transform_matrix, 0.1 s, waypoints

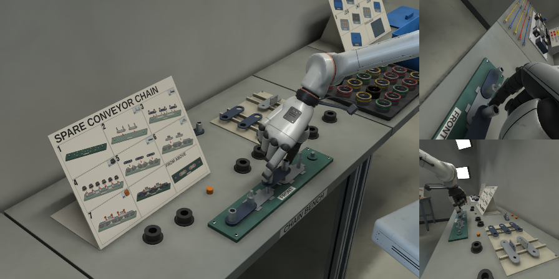R 383 374 80, 19 7 -98, -32 95 0, 63, tips 21 9 177, 21 123 178, 9 64 89, -14 61 80, -31 59 72. Base. Camera -556 1233 968, 70 -47 -54, -54 -84 3
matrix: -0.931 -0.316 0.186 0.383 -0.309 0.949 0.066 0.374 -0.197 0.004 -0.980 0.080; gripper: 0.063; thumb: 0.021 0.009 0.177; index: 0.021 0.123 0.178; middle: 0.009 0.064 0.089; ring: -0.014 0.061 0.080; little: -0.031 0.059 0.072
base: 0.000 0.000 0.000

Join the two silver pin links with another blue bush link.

matrix: -0.931 -0.316 0.185 0.383 -0.309 0.949 0.066 0.374 -0.197 0.004 -0.980 0.065; gripper: 0.047; thumb: 0.021 0.030 0.176; index: 0.023 0.103 0.177; little: -0.030 0.059 0.072
base: 0.000 -0.001 0.000
